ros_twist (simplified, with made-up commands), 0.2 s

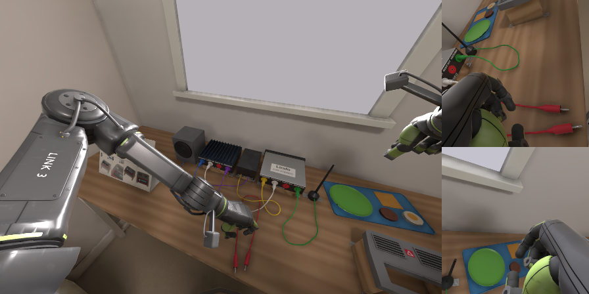R 462 -343 1033, 17 4 -99, 71 -70 9, 10, tips 17 29 107, 17 65 108, 6 43 74, -10 40 66, -22 39 59. L 304 -3 774, -12 -6 -99, -37 93 -1, 10, tips 17 -29 106, 18 -65 108, 6 -43 74, -10 -40 66, -21 -39 60. Base. Head 11 38. Camera 106 15 1270, 77 15 -61, 19 -98 0

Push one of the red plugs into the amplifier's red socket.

right_twist: {linear: {x: 0.000, y: 0.000, z: 0.000}, angular: {x: 0.00, y: 0.00, z: 0.00}}
right_gripper: {position: 0.010}
right_thumb: {thumb_x: 0.000, thumb_y: 0.000, thumb_z: 0.000}
right_index: {index_x: 0.000, index_y: 0.000, index_z: 0.000}
right_middle: {middle_x: 0.000, middle_y: 0.000, middle_z: 0.000}
right_ring: {ring_x: 0.000, ring_y: 0.000, ring_z: 0.000}
right_little: {little_x: 0.000, little_y: 0.000, little_z: 0.000}
left_twist: {linear: {x: -0.061, y: 0.020, z: -0.082}, angular: {x: 0.03, y: 0.01, z: -0.69}}
left_gripper: {position: 0.010}
left_thumb: {thumb_x: 0.000, thumb_y: 0.000, thumb_z: 0.000}
left_index: {index_x: 0.000, index_y: 0.000, index_z: 0.000}
left_middle: {middle_x: 0.000, middle_y: 0.000, middle_z: 0.000}
left_ring: {ring_x: 0.000, ring_y: 0.000, ring_z: 0.000}
left_little: {little_x: 0.000, little_y: 0.000, little_z: 0.000}
cmd_vel: {linear: {x: 0.000, y: 0.000}, angular: {z: 0.00}}
head: {pan: 0.00, tilt: 0.00}
